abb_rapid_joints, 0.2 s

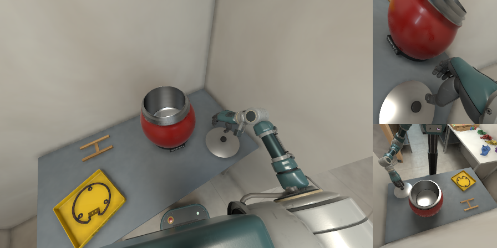R joints -2 38 3 102 61 -65 -37, 477 -279 189, 7 3 -100, 78 62 7, 52, tips 15 13 124, 21 80 125, 4 80 125, -13 81 122, -28 83 109. Torso joints 858. Base. Head -12 56. Camera 122 -20 817, 55 -11 -83, -21 -98 0
MoveAbsJ [-1.6,37.5,3.2,101.9,61.2,-65.3,-37.3], vmax, fine, tool0;
g_MoveTo 51.9;
Set_thumb [14.8,13.3,124.5];
Set_index [21.2,80.2,125.2];
Set_middle [3.9,80.1,125.1];
Set_ring [-12.8,80.9,121.7];
Set_little [-27.6,83.1,108.9];
Set_torso [858.1];
Set_base [0.0,0.0,0.0];
Set_head [-11.9,55.9];

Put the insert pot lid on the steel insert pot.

MoveAbsJ [-2.8,36.5,2.9,94.4,61.1,-61.3,-42.4], vmax, fine, tool0;
g_MoveTo 51.8;
Set_thumb [14.9,13.0,124.5];
Set_index [21.2,80.4,125.2];
Set_middle [4.0,80.2,125.1];
Set_ring [-12.7,80.4,121.7];
Set_little [-27.6,83.3,108.9];
Set_head [-12.0,55.9];
